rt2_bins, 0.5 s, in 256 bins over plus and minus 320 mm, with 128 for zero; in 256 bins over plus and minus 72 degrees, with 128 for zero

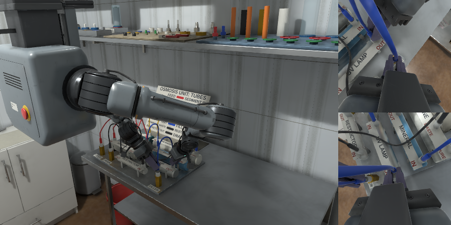R 488 -94 945, 14 58 -81, 97 -24 -1, 12. L 393 -67 957, 29 -50 -81, -86 -51 0, 12. Base. Camera -338 -838 1615, 69 64 -35, 67 -74 -3

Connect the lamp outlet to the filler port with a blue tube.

0 125 127 122 127 129 128 254 126 130 123 129 130 128 254 128 128 128
